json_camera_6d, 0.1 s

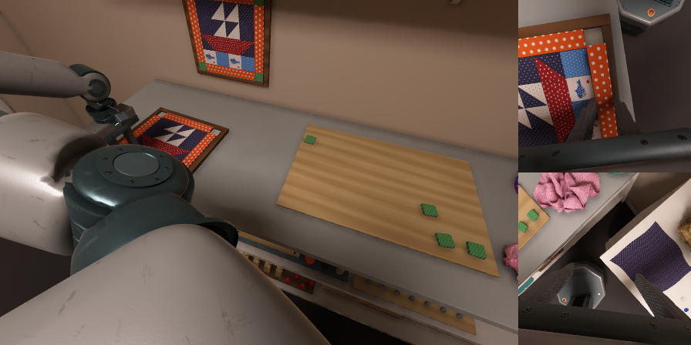R 541 289 158, 0 64 77, 32 73 -61, 128. L -396 -38 723, -1 64 77, -42 69 -59, 34. Base. Head 52 50. Camera 581, 0 -64 -77
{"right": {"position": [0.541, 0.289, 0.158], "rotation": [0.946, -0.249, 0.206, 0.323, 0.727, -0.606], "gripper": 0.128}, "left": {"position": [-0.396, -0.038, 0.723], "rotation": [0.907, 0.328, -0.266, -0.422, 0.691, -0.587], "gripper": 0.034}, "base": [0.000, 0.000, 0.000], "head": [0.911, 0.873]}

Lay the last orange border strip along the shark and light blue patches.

{"right": {"position": [0.541, 0.289, 0.158], "rotation": [0.946, -0.249, 0.206, 0.323, 0.727, -0.606], "gripper": 0.128}, "left": {"position": [-0.396, -0.036, 0.726], "rotation": [0.907, 0.328, -0.266, -0.422, 0.691, -0.587], "gripper": 0.027}, "base": [0.000, 0.000, 0.000], "head": [0.910, 0.873]}
